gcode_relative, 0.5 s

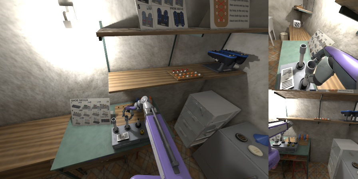R 522 256 260, -34 26 -90, 44 89 9, 46, tips 15 17 122, 23 81 123, 6 75 124, -8 29 71, -17 31 62. Base. Camera 43 174 922, 80 2 -60, 3 -100 0

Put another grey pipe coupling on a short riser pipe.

G91 G1 X17.4 Y-13.1 Z19.6 A0.0 B0.0 C0.0 S54.8
M100 (thumb) 0.3 -4.2 0.1
M100 (index) 0.8 2.8 -0.1
M100 (middle) 0.0 4.0 0.1
M100 (ring) 0.1 0.1 3.1
M100 (little) -1.2 1.0 3.1
